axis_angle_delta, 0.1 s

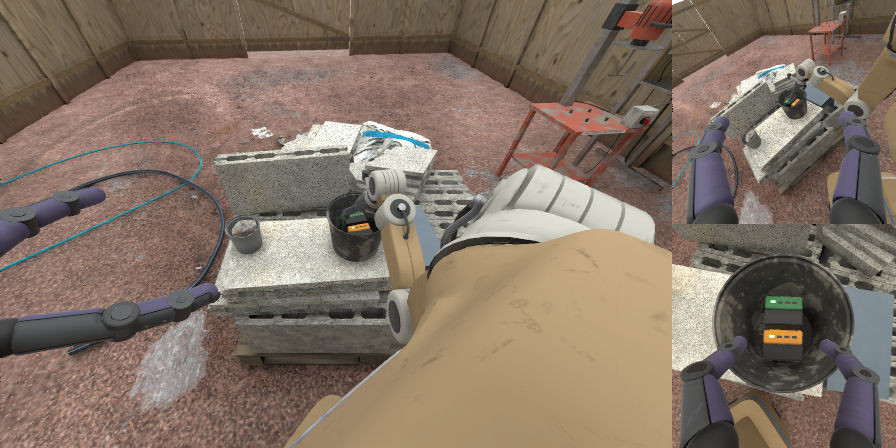R 370 -565 811, 41 -32 -85, -61 -79 0, 86, tips 0 -52 146, 0 50 147. L 294 -69 1183, 19 -91 -38, -96 -9 -26, 126, tips 0 75 146, 0 -74 147. Camera 73 -64 1353, 44 -55 -71, -78 -63 0

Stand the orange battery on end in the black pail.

right position: -1.7 1.4 4.7; rotation: -0.61 -0.79 0.00 8.9; gripper: 8.6; thumb: 0.0 0.0 0.0; index: 0.0 0.0 0.0
left rotation: -0.58 -0.72 0.37 0.1
